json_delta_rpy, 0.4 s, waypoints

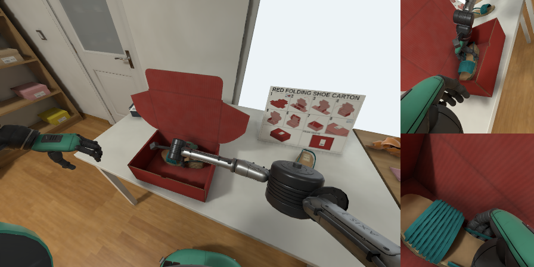R 508 136 808, 0 1 -100, 100 -9 0, 60, tips 15 5 124, 21 81 125, 4 80 126, -12 79 122, -27 79 109. L 340 449 962, 4 -7 -100, -51 86 -8, 66, tips 14 -6 124, 21 -87 125, 4 -87 125, -13 -88 121, -28 -89 109. Base. Head 7 39. Camera 116 11 1358, 72 10 -69, 12 -99 -1

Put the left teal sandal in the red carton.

{"right": {"position": {"x": 0.1, "y": 0.1, "z": 1.5}, "grip": 0.76, "thumb": {"thumb_x": 0.1, "thumb_y": -6.5, "thumb_z": 0.0}, "index": {"index_x": 0.0, "index_y": 9.7, "index_z": 0.0}, "middle": {"middle_x": 0.0, "middle_y": 12.2, "middle_z": 0.0}, "ring": {"ring_x": 0.0, "ring_y": 11.6, "ring_z": -0.4}, "little": {"little_x": 0.1, "little_y": 12.5, "little_z": 0.0}}, "left": {"position": {"x": -0.2, "y": -0.2, "z": 0.2}, "thumb": {"thumb_x": -0.6, "thumb_y": 0.0, "thumb_z": 0.1}, "index": {"index_x": 0.1, "index_y": -0.1, "index_z": -0.2}, "middle": {"middle_x": 0.0, "middle_y": -0.1, "middle_z": 0.0}, "ring": {"ring_x": 0.0, "ring_y": -0.1, "ring_z": 0.0}, "little": {"little_x": -0.1, "little_y": -0.8, "little_z": 0.0}}}
